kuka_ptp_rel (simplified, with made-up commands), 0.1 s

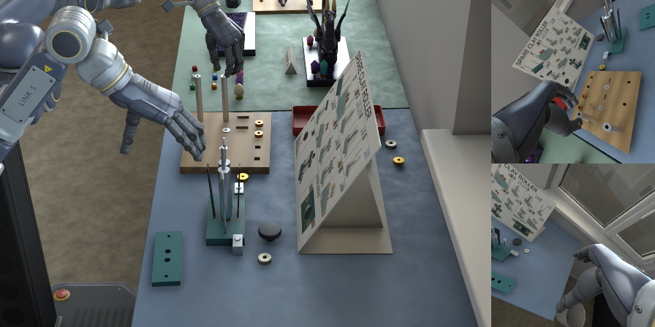R joints 93 94 -40 90 95 -103 1, 361 -470 387, 0 0 -100, 100 0 0, 96, tips 15 -12 123, 21 106 124, 4 106 125, -13 107 122, -28 104 102. L joints 72 72 -74 115 83 -74 -6, 427 207 171, 1 0 -100, -71 70 -1, 27, tips 15 -26 124, 24 -68 125, 6 -68 125, -10 -40 66, -21 -40 59. Torso joints 544. Base. Camera 531 -1569 1100, -3 83 -56, 100 1 -3

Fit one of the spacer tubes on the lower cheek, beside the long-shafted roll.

L: PTP_REL {A1 0.29, A2 -0.85, A3 -0.92, A4 0.01, A5 -0.92, A6 0.47, A7 -0.42}
L: GRIP(27.4)
